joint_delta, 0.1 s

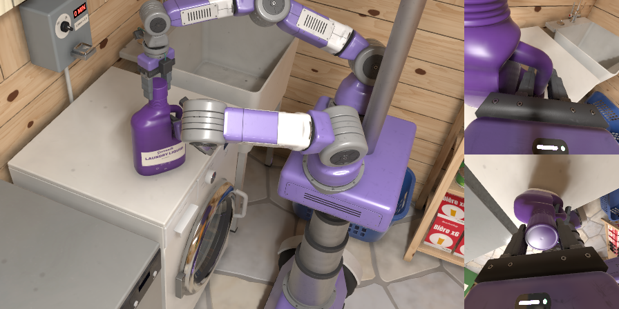R joints -20 68 24 46 -40 83 -121, 557 88 292, 0 0 -100, -30 -95 0, 57. L joints 31 62 26 120 147 40 -41, 523 29 155, 71 -59 -39, -64 -77 0, 28. Torso joints 373. Camera -48 1140 1206, 24 -68 -69, -92 -39 7

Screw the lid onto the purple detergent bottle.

R504503498510499487503490 L499501501499498497501472
